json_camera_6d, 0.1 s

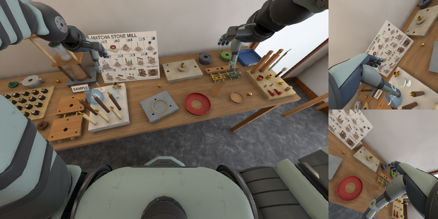R 210 -180 381, 0 50 87, 0 -87 50, 81, tips 12 -31 90, 18 110 90, 3 110 91, -11 109 89. L -249 -188 445, 0 50 87, 0 87 -50, 81, tips 13 10 103, 18 -89 104, 3 -89 105, -11 -90 102. Base. Head 0 60. Camera 624, 0 -50 -87
{"right": {"position": [0.210, -0.180, 0.381], "rotation": [-1.000, -0.002, 0.001, 0.002, -0.868, 0.497], "gripper": 0.081, "thumb": [0.012, -0.031, 0.090], "index": [0.018, 0.110, 0.090], "middle": [0.003, 0.110, 0.091], "ring": [-0.011, 0.109, 0.089]}, "left": {"position": [-0.249, -0.188, 0.445], "rotation": [1.000, 0.001, -0.001, -0.001, 0.868, -0.497], "gripper": 0.081, "thumb": [0.013, 0.010, 0.103], "index": [0.018, -0.089, 0.104], "middle": [0.003, -0.089, 0.105], "ring": [-0.011, -0.090, 0.102]}, "base": [0.000, 0.000, 0.000], "head": [0.001, 1.050]}

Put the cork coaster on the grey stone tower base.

{"right": {"position": [0.214, -0.179, 0.385], "rotation": [-1.000, -0.002, 0.001, 0.002, -0.869, 0.496], "gripper": 0.081, "thumb": [0.012, -0.028, 0.093], "index": [0.018, 0.105, 0.094], "middle": [0.003, 0.106, 0.095], "ring": [-0.011, 0.104, 0.093]}, "left": {"position": [-0.249, -0.186, 0.447], "rotation": [1.000, 0.017, -0.009, -0.019, 0.867, -0.498], "gripper": 0.081, "thumb": [0.013, 0.010, 0.103], "index": [0.018, -0.089, 0.104], "middle": [0.003, -0.089, 0.105], "ring": [-0.011, -0.090, 0.102]}, "base": [0.000, 0.000, 0.000], "head": [0.003, 1.048]}
